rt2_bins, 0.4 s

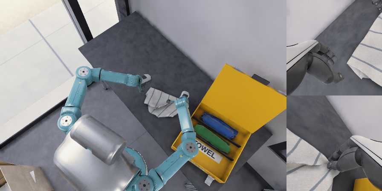R 674 -108 25, 0 0 -100, 99 17 0, 0, tips 15 39 125, 21 51 126, 6 52 126. L 598 153 82, -1 0 -100, -99 10 1, 36, tips 15 -22 124, 21 -72 125, 4 -73 125. Base. Camera 138 -251 1339, 28 27 -92, 62 -79 -4

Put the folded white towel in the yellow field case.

0 128 128 128 128 128 128 255 128 128 128 128 128 128 128 128 128 147 102 108 128 126 163 199 128 125 127 128 130 128 128 130 128 128 128 128
